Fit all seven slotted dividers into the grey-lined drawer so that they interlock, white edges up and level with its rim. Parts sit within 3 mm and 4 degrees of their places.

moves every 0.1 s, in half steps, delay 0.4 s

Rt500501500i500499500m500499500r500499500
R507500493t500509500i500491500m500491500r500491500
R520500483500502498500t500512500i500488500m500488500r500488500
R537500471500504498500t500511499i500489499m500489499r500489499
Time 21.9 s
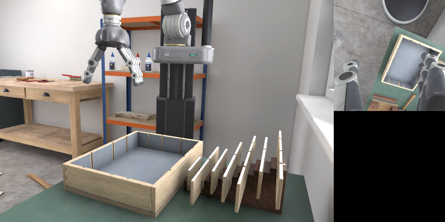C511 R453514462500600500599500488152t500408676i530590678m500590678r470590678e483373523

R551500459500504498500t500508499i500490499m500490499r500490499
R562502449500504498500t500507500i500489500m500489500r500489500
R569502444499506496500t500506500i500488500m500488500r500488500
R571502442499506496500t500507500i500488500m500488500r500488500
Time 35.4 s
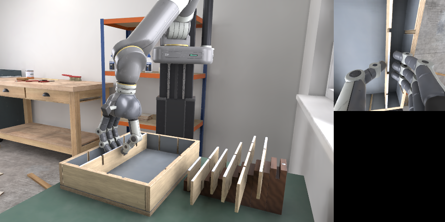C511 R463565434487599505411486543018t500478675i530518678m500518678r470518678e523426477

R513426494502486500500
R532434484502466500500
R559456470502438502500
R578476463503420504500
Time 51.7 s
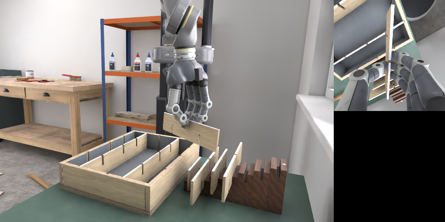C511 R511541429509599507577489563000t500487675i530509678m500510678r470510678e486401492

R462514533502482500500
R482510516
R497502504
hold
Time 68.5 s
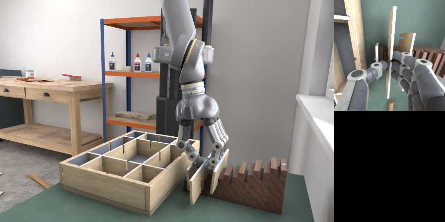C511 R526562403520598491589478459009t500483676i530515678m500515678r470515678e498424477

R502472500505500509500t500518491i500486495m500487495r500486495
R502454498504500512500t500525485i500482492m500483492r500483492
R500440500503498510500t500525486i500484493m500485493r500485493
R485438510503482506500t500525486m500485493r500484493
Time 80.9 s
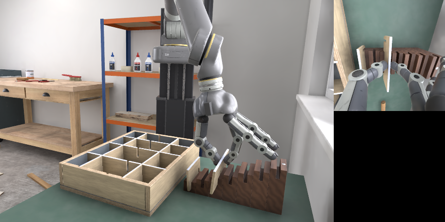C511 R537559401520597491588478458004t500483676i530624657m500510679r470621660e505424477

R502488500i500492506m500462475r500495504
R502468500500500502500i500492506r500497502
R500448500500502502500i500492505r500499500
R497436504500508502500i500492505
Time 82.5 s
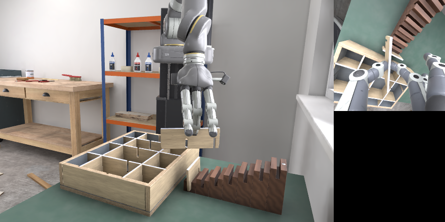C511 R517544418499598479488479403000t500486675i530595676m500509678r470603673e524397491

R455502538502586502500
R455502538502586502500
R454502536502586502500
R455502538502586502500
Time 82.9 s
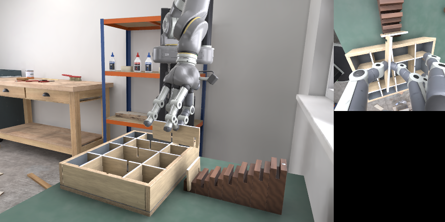C511 R507543427487598484436479426000t500486675i530595677m500509678r470603673e535397494

R455504538500582502500
R454504536500578502500
R458508534502566500500
R465512527502546500500
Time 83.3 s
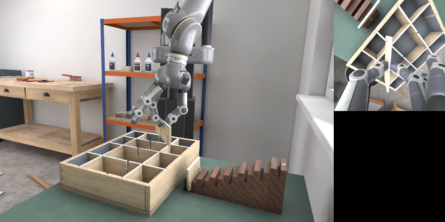C511 R495544436480598498403480490000t500486675i530595677m500509678r470603673e548404494

R476510517500526500500
R491504507
R500500502502500502500
hold
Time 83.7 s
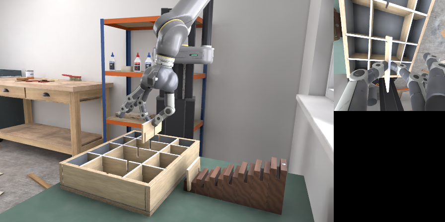C511 R487545443481598507409480535000t500486675i530595677m500509678r470603673e550409492

R500500500
R498502500
R498506500
R500510500
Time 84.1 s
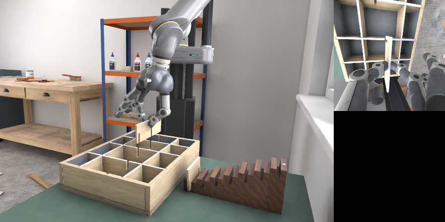C511 R485546445481598509412479542000t500486675i530595677m500509678r470603673e550411490

R502512500
R500514500
R498514500
R498516500
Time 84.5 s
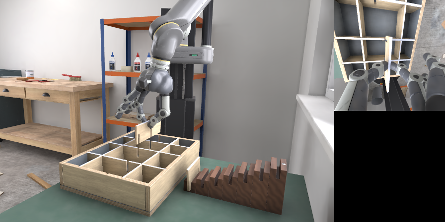C511 R485547445481598509412479542000t500486675i530595677m500509678r470603673e550412490

R500518502e503516494
R500520502
R500522500
R500528500
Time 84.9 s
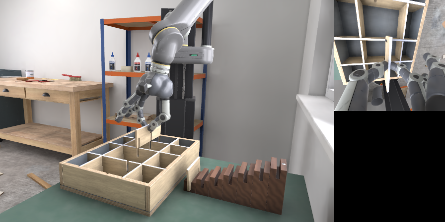C511 R485550445481598509412479542000t500486675i530595677m500509678r470603673e549415488

R500532500
R500532500
R500532502
R500528502
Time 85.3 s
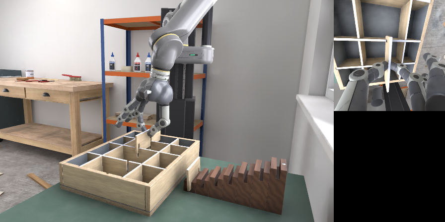C511 R485555445481598509412479542000t500486675i530595677m500509678r470603673e550417487

R500524500
R500516500
hold
hold
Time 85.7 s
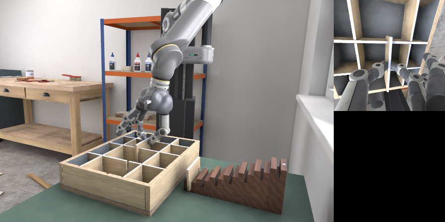C511 R485562445481598509412479542000t500486675i530595677m500509678r470603673e549422485

Rt500514494m500479489r500503499
Rt500501500m500499500r500501500
Rt500498500m500501500
Rt500497500m500502500
Rt500496499m500502499
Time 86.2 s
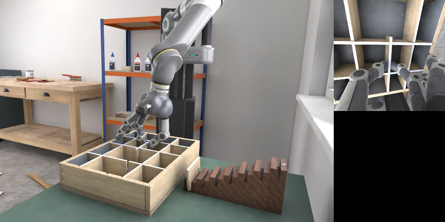C511 R485565445481598509412479542000t500487675i530595677m500509678r470603673e548425484

Rt500493500i500509496m500507500r500507496
R500500500t500493500i500517491m500508500r500513492
Rt500496500i500523486m500506500r500517487
Rt500499500i500519487r500512491
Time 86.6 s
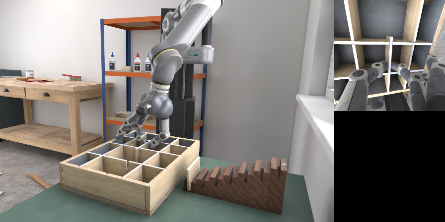C511 R485565445481598509412479542005t500484676i530595677m500512678r470602674e548425484

Rr500507495
R500488500i500507494r500505496
R500468500i500504496r500505495
R502446498i500503497r500506494
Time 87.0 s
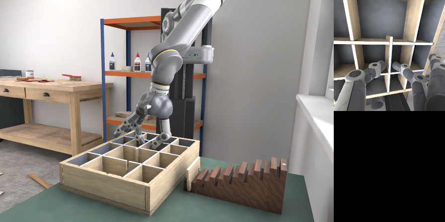C511 R485565445481598509412479542017t500478675i530610669m500519678r470612667e548425484

R505428493i500504496
R523434475i500503497r500504497
R549462443
R568486420
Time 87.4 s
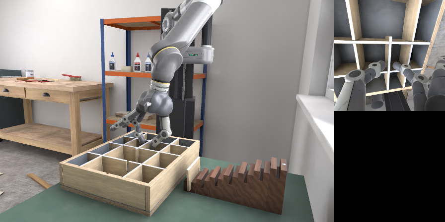C511 R485560445481598509412479542018t500478675i530621660m500519678r470620661e549420486

R575498413i500503497
R573500414500500502500i500503497
R574498416
R572502418i500506494
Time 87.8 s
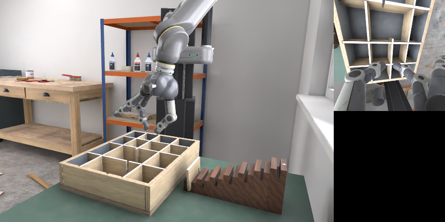C511 R493549436481598509412479542018t500478675i530619662m500519678r470625656e554419489

R566512423
R551524441
R528536466
R512532484
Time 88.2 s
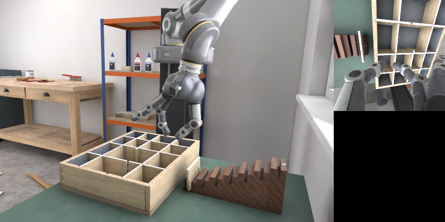C511 R510548417480597510412477542018t500478675i530618663m500519678r470625657e558430487

R503516496
hold
R498500502500500500500
hold
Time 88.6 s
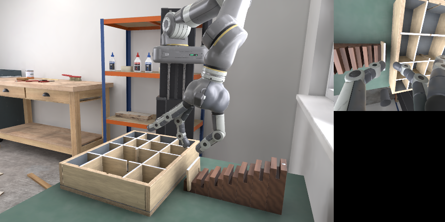C511 R519554406479597510412477542018t500478675i530619662m500519678r470625657e556441483

hold
R498512498t500501500m500498499
R497526496t500508497i500503497m500487495r500498502
R496534497t500501500i500506495m500497499r500499500
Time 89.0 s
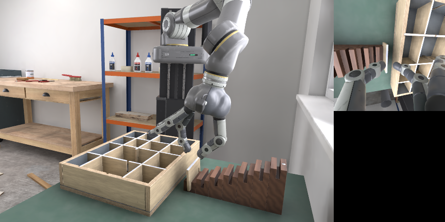C511 R519555406480597510412477542018t500478675i530619662m500519678r470625657e556441483

R497532496t500509497i500503497m500487495r500497502
R498528500t500499502i500506494m500505503r500501498
R500522500t500503500i500502498m500496500r500503497
R500512500t500496502i500503497m500508504r500503497
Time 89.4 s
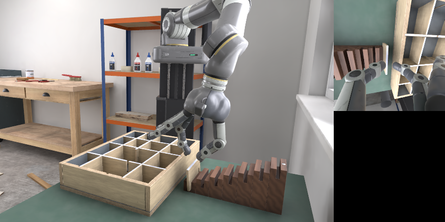C511 R519558405480597510412477542013t500480675i530618662m500516676r470624657e555443483

hold
Rm500506502
Rm500502501
Rt500503500m500496500r500509493
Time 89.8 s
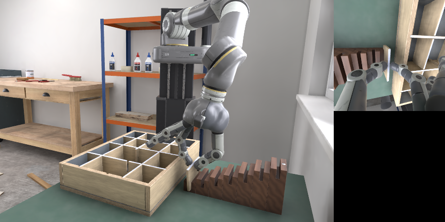C511 R519564405480597510412477542006t500483675i530623658m500512676r470618663e554448482

Rt500504500m500495500
Rt500504500m500494500
Rt500504500m500495500
Rt500499500m500494500
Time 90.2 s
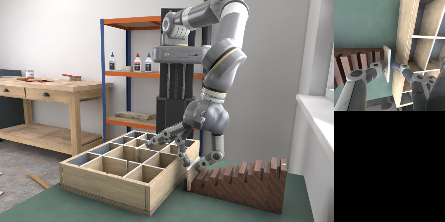C511 R519565405480597510412477542013t500481676i530624657m500517678r470616664e554448482

Rt500505498i500500501m500492496r500501499
Rt500515493i500496503m500477488r500498502
Rt500525487i500493506m500466478r500494505
R498498500t500527486i500493506m500463476r500491507
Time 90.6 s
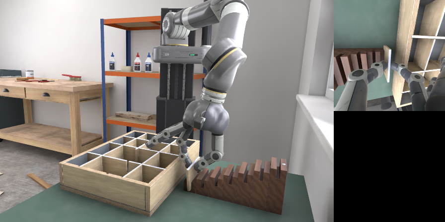C511 R519565405480597510412477542004t500484676i530624657m500511679r470623658e554448482

R498480500500500498500t500527486i500492506m500463476r500491507
R498458500i500492506r500494505
R498440500498500498500i500492506r500497502e511460509
R494432501i500492505
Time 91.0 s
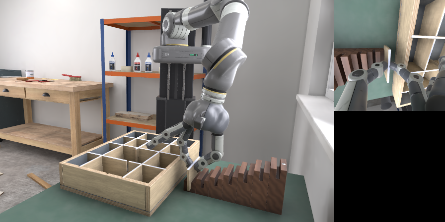C511 R519565405480597510412478542000t500485675i530620661m500508677r470619662e554448482

R475432495i500492505r500498501
R446440489i500492505r500497502
R415462483i500492505r500497502
R396482479i500492504r500497502
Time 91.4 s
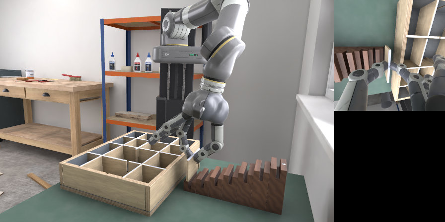C511 R518555405481598508412479542000t500486675i530611668m500508677r470609670e555439483

R388494478
R390496478
R392498480i500497501
R399502481
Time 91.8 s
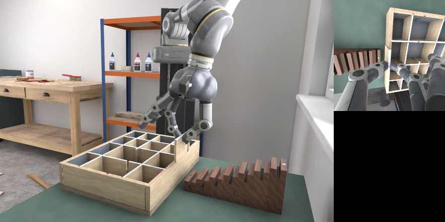C511 R507544403481598508412479542000t500486675i530603673m500508677r470607671e549435482

R421510484
R448514489
R475510495
hold
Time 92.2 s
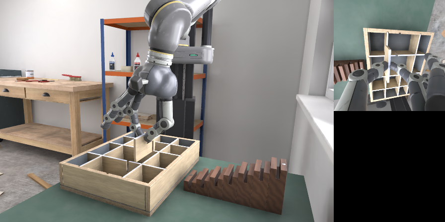C511 R480543398481598509412479542000t500486675i530596676m500508677r470605672e528439474

hold
hold
R500504500500500502500
R500508500
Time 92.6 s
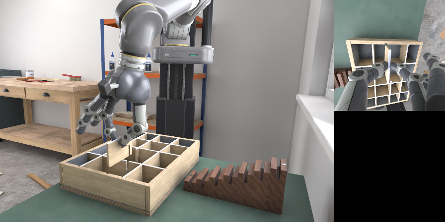C511 R470545395481598509412479542000t500486675i530595676m500508677r470605672e522443473

R500510502
R500512500
R500514500
R500516500
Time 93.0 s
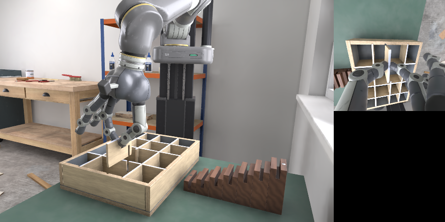C511 R470546395481598509412479542000t500486675i530595676m500508677r470605672e522443473

R500518500
R500520500
R500522500
R500526500
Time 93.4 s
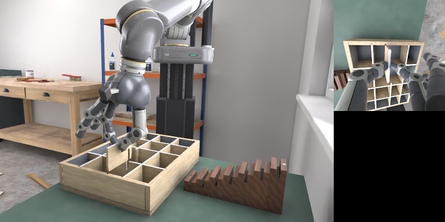C511 R470549396480598509412478542000t500486675i530595676m500508677r470605672e522445473

R500528500
R498532500
R500532500
R500534502
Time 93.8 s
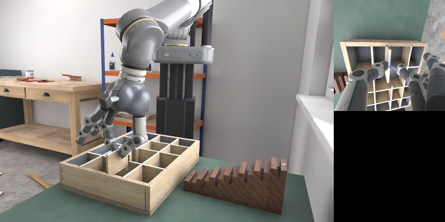C511 R470554396480598509412478542000t500486675i530595676m500508677r470605672e521449473

R501540504
R499544504t500522489m500460475
hold
R497526506
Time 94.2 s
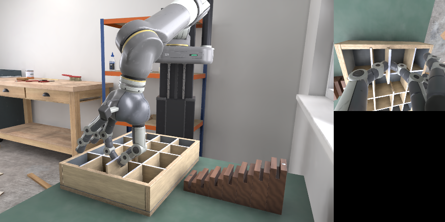C511 R470558395480598508412478542000t500488674i530595676m500510677r470605672e519453472

hold
hold
Rt500511496m500477490
Rt500499500m500499500
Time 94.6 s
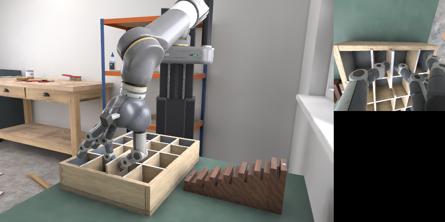C511 R471562395480598508412478542000t500490672i530595676m500511678r470605672e519455472

Rt500498500m500501500
Rt500497500m500502500
Rt500497499m500503499
Rt500493501i500509496m500508500r500506496
Rt500490502i500517491m500507500r500511493
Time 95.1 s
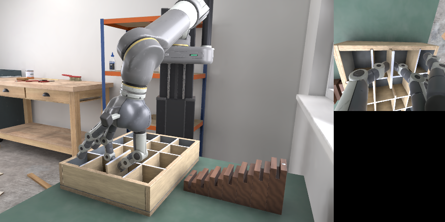C511 R471563395480598508412479542000t500490672i530595676m500512678r470605672e519455472

R500500500t500488503i500517490
Rt500488504i500516489r500509493
Rt500488504i500515489
R506498497502500500500t500488503r500505496
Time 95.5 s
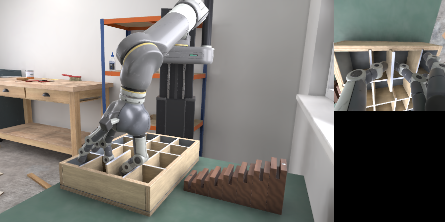C511 R470564396480598509412478542008t500485672i530596676m500516678r470606672e519456472

R507492495t500489503i500507494r500505496
R505486495502500498500r500505496
R505482495502500498500r500505496
R504482497502500498500r500505496
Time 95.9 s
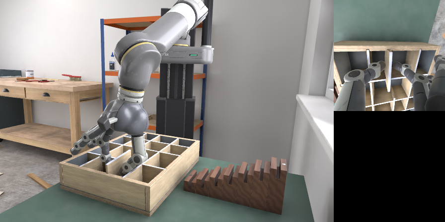C511 R469564396481598509412479542021t500477675i530620661m500521678r470615665e518456472

R502482498502500498500t500497500r500505496
R500484498502500498500t500499500r500505496
Rt500506499
Rt500509499
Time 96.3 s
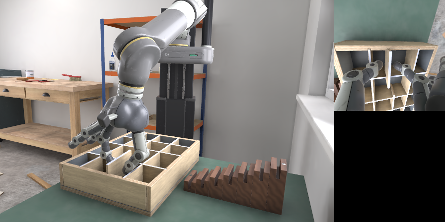C511 R470561395482598510411479542028t500470677i530624657m500521678r470620662e517454472

hold
Rt500505499r500502498
Rt500507499m500495500
Rt500507499r500502498
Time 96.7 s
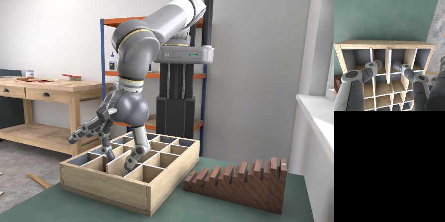C511 R470558395483598511411480541028t500470677i530624657m500521678r470623658e516454472

Rm500495500
Rt500505500m500495500
Rt500505500m500495500
Rm500495500
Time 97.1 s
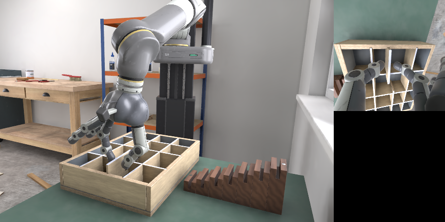C511 R470558395483598511411480541021t500477676i530624657m500520678r470623659e516454472

Rt500505500m500495500
Rt500499500m500495500
Rt500505498i500499501m500492496r500502498
Rt500515493i500495505m500477488r500499501
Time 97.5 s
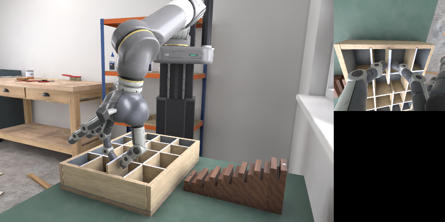C511 R470558395483598511411480541008t500483676i530624657m500514678r470622659e516454472

Rt500526487i500493506m500465478r500495504
Rt500528485i500493506m500462475r500492506
Ri500492506r500491507
Ri500492506r500492506
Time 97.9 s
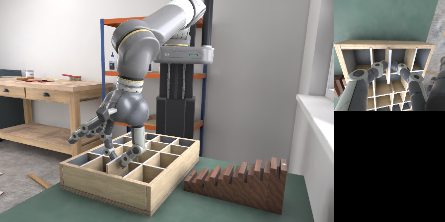C511 R470558395483598511411480541002t500484676i530624657m500510678r470622660e516454472

Ri500492506r500492505
Ri500492505r500494504
Ri500492505r500495503
R500494502498500500500i500494504r500494503
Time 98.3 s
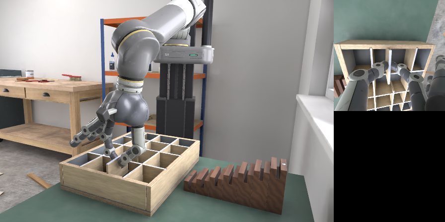C511 R470558395483598511411480541000t500487675i530617664m500509677r470615665e516454472

R501486504494500503500i500493504r500495503e531478502
R503486506492500503500i500496502r500495502
R503492504i500498501r500496502
Ri500498501
